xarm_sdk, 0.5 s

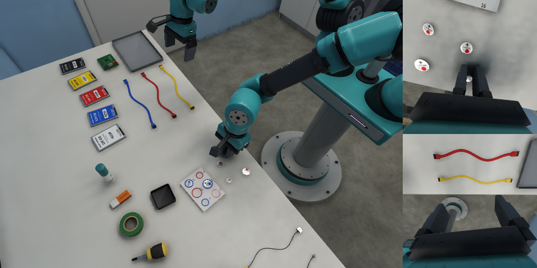R 662 -356 174, 18 3 -98, 16 -99 0, 94. L 694 -10 16, 19 3 -98, 15 -99 0, 15. Camera 967 275 702, -29 -47 -83, -84 54 -1
right.set_servo_cartesian([662.2, -356.1, 174.0, -180.0, -10.6, 9.4])
right.set_gripper_position(848)
left.set_servo_cartesian([693.8, -9.9, 16.3, -180.0, -10.8, 8.9])
left.set_gripper_position(136)

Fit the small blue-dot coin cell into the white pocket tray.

right.set_servo_cartesian([662.1, -356.1, 174.0, -180.0, -10.6, 9.4])
left.set_servo_cartesian([717.5, 4.8, 40.8, -180.0, -10.8, 8.9])
left.set_gripper_position(90)
